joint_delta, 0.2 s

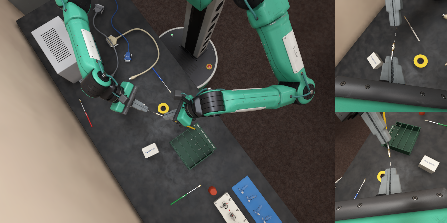R joints 69 3 -71 74 -83 69 -48, 566 215 226, -25 66 -71, 94 35 0, 0. L joints 10 61 -9 127 -112 66 -39, 527 305 223, 53 -43 -73, -84 -33 -43, 2. Torso joints 696. Camera 595 371 951, -11 -11 -99, -68 74 0

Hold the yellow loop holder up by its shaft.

R500499500499500500500505 L500500500500500500500498
